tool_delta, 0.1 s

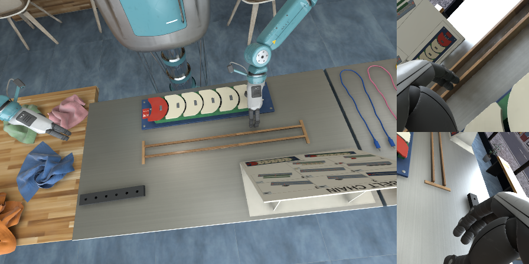R -549 583 249, 0 100 0, 87 0 -50, 27, tips 15 26 124, 23 68 125, 6 68 125. L 138 696 364, 0 100 5, -10 -5 99, 96, tips 15 25 116, 22 -115 119, 5 -115 121. Base. Camera 736, -9 93 37, 100 10 0

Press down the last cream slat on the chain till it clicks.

R500502500500500500501t500499500i500500500m500500500 L497501516506500499500t502491503i500500500m500500500 B500500500
